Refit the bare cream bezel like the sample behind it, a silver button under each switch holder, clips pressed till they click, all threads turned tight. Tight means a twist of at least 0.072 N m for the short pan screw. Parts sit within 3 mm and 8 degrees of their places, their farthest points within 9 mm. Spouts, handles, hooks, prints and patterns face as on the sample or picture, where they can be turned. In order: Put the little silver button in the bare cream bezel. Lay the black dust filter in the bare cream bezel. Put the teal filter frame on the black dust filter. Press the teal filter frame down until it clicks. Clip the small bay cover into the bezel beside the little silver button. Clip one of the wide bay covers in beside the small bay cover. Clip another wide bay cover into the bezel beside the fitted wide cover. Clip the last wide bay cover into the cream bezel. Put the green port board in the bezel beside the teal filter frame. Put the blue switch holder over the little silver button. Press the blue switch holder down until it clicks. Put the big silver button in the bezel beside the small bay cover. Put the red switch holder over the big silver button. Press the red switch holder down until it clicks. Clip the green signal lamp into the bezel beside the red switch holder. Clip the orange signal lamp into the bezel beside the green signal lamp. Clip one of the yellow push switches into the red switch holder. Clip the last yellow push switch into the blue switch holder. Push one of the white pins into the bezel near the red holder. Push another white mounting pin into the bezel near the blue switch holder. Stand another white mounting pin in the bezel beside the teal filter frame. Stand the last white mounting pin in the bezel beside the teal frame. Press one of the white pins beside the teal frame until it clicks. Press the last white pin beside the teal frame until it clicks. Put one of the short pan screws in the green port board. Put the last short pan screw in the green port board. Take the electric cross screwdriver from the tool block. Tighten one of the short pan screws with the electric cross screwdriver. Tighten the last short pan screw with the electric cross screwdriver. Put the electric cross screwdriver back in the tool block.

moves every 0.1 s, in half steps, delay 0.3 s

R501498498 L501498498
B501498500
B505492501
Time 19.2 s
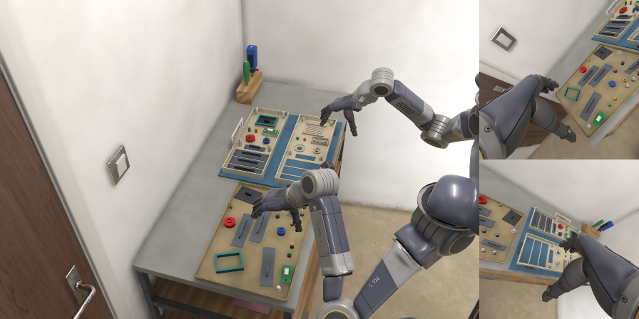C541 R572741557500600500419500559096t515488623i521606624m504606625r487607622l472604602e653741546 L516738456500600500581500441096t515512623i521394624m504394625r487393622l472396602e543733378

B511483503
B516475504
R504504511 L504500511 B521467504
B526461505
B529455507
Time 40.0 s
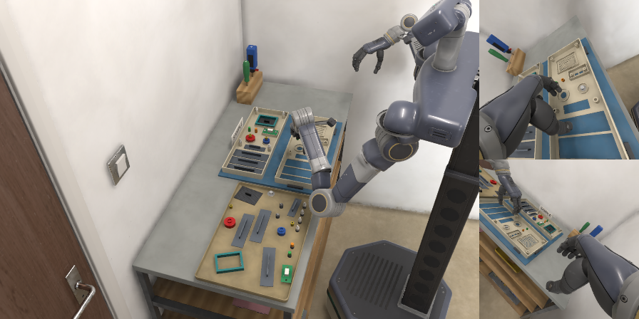C541 R620751665479597486402479500066t514506625i521587626m504587625r488588622l472589609e684766636 L547787590501600500490500400063t515492624i524413625m506414625r490460566l479460559e557772498

L416500426504518501500t500491500i500512500m500512500
L417500427504520501500t500490500i500505500m500505500
L416500429503520500500t500497500i500505500m500505500e466464479
L416502429503518500500t500496500i500504500m500503500e462458483
L417506430504518498500t500498499i500503499e464458490
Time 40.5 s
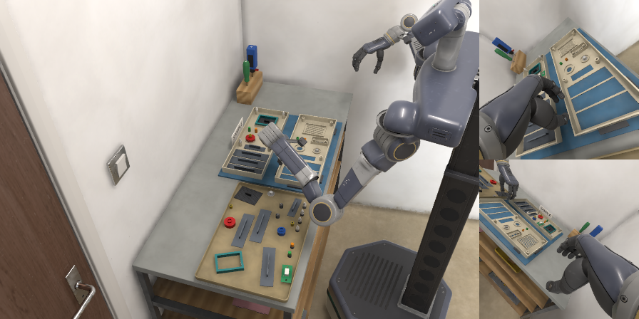C541 R620751666479597486402479500066t514506625i521587626m504587625r488588622l472589609e684766636 L524787571502600504473505404027t515475625i524433625m506433625r490460566l479460559e555768489

L422518431504520498500t500493498i499504499m500504499r500500497l500500498e464458499
L429530438503518500500t500498500i500501500m500501500r500499500l500501500e466460506
L449540455503512500500t500496499i500502500m500502499r500500499l500500499
L472542474502508501500t500496499i500502499m500502499r500500497l500500497
L491528489t500502501i500499501m500499501r500500501l500500501
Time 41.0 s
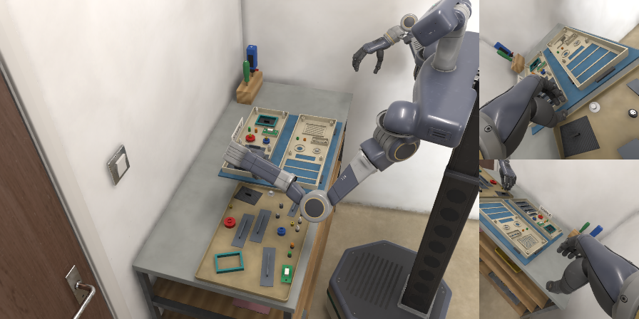C541 R620751665480597486402479500066t514506625i521587626m504587625r488588622l472589609e684766636 L501789552505600508456509411013t515467624i523439625m506439625r490460565l479460559e545758485

Li500498501m500498501
Lr500500502l500500502
Lr500500501
L501500498l501500500
hold
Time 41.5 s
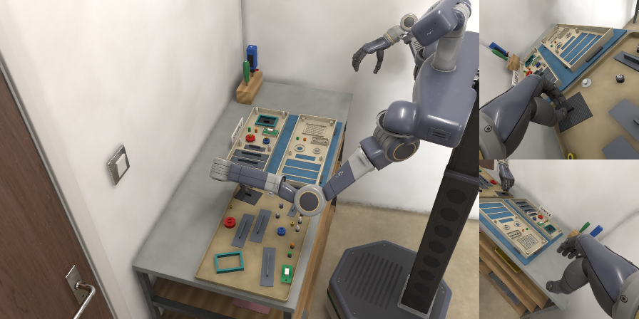C541 R620751665480597486402479500066t514506625i521587626m504587625r488588622l472589609e684766636 L493796546505599509450510414011t515466624i523440626m506440625r490460565l478461559e542755487

hold
hold
L503498500
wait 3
L503514497
L503528497
L503534497
L501528498
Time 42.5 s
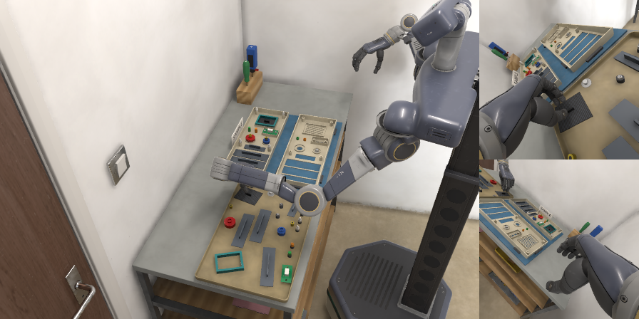C541 R620751665480597486402479500066t514506625i521587626m504587625r488588622l472589609e684766636 L494796546505599509450510414013t515467625i523439626m506439625r490460566l479461559e542755487

L501516498
hold
hold
Lt500495500i500505500m500504500
Li500506500m500505500
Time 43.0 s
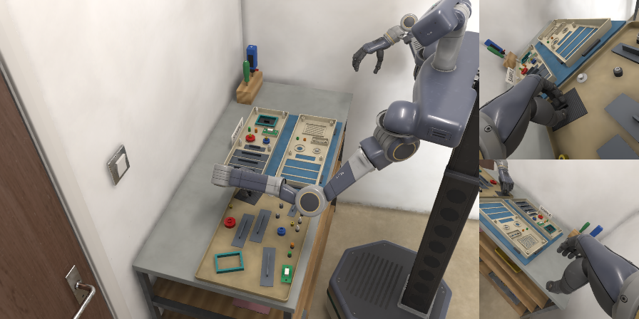C541 R620751665480597486402479500066t514506625i521587626m504587625r488588622l472589609e684766636 L494803546505599509450510414013t515467625i523439626m506439625r490460566l479461559e543756488

L503504500t500494500i500506500m500505500
Lt500495500i500506500m500505500
Lt500495500i500505500m500505500
Lt500498499i500503499m500501499
Lt500492497i499504498m500502498r500500499l500500499
